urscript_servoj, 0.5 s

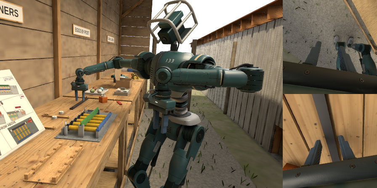R joints 95 96 -112 76 -87 74 -66, 300 -660 34, -1 0 -100, 71 -70 0, 40. L joints 96 66 -96 118 -88 89 45, 394 280 132, 0 0 -100, -13 -99 0, 40. Torso joints 418. Base. Camera 958 808 421, -64 -74 -20, -76 65 6
servoj([1.6619, 1.6709, -1.9500, 1.3212, -1.5131, 1.2944, -1.1494]) # right
rq_move(163) # right
servoj([1.6787, 1.1509, -1.6743, 2.0632, -1.5348, 1.5497, 0.7793]) # left
rq_move(162) # left
set_torso([0.418])
set_base([0.000, 0.000, 0.0000])

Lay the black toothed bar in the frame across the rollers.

servoj([1.6185, 1.6460, -1.9944, 1.3028, -1.4762, 1.2047, -1.1530]) # right
set_base([0.000, 0.000, -0.0001])
